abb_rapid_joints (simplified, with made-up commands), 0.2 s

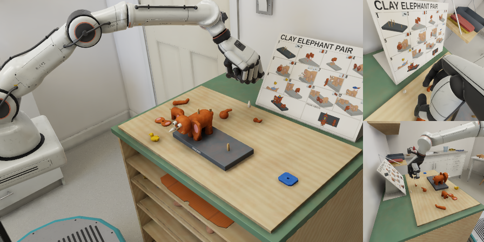R joints 13 55 46 -36 64 38, 867 -212 143, 5 20 -98, 53 -84 -14, 10, tips 24 44 154, 25 89 157, 9 61 105, -14 57 93, -30 55 85. Torso joints 486. Base. Camera 111 -1172 730, 38 77 -52, 86 -50 -11
MoveAbsJ [13.0,54.6,45.6,-35.7,64.3,38.2], v10, fine, tool0;
g_MoveTo 9.8;
Set_thumb [24.0,44.2,154.1];
Set_index [25.1,89.3,156.7];
Set_middle [8.7,61.4,105.4];
Set_ring [-14.3,57.5,93.5];
Set_little [-30.3,55.2,84.7];
Set_torso [486.3];
Set_base [0.0,0.0,0.0];

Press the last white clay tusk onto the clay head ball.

MoveAbsJ [11.0,59.3,45.4,-40.2,55.7,37.8], v300, fine, tool0;
g_MoveTo 9.7;
Set_thumb [24.0,44.3,154.0];
Set_index [25.0,89.0,156.5];
Set_middle [8.3,61.8,105.0];
Set_ring [-14.4,57.3,93.3];
Set_little [-29.9,55.4,84.3];
Set_base [-0.1,0.0,0.0];
